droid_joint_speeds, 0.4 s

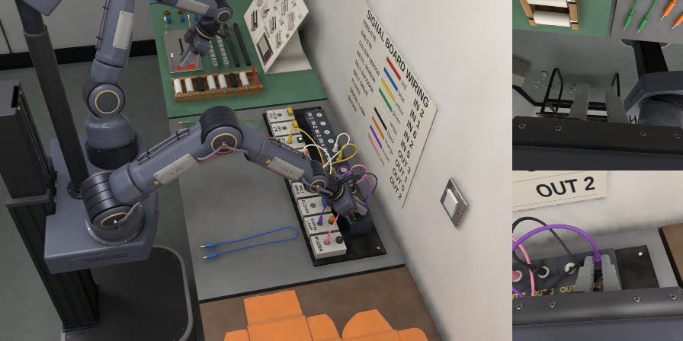R joints -13 61 -26 70 -3 6 7, 751 -213 95, 71 -4 -70, -6 -100 0, 11. L joints 13 22 -10 92 -25 93 -12, 319 403 217, -56 0 -83, 1 -100 0, 22. Torso joints 522. Base. Camera 213 -1123 1328, 16 66 -73, 98 -21 3

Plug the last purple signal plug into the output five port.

[0.03, 0.05, 0.01, -0.02, 0.00, -0.03, 0.00, 1.00, 0.00, 0.01, 0.00, -0.01, 0.00, 0.00, 0.00, 0.80, 0.000, 0.000, 0.000, 0.000]
